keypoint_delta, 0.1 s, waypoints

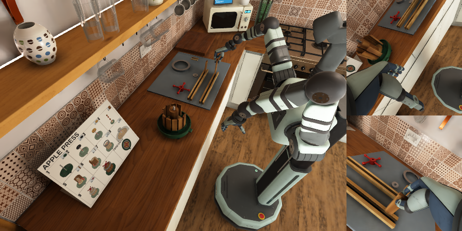R 310 793 1221, -16 94 -30, -92 -3 40, 0, tips 13 29 104, 14 47 105, 5 37 58, -9 34 52. L 303 781 592, 38 92 -12, 71 -37 -60, 81, tips 13 10 103, 18 -89 104, 3 -89 105, -11 -90 102. Base. Camera 941, -1 75 66, 100 1 0

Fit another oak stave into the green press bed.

R434489430502500500510500494t501508498i501492497m500500496r500501497 L499500500501500500501500500 B500501500
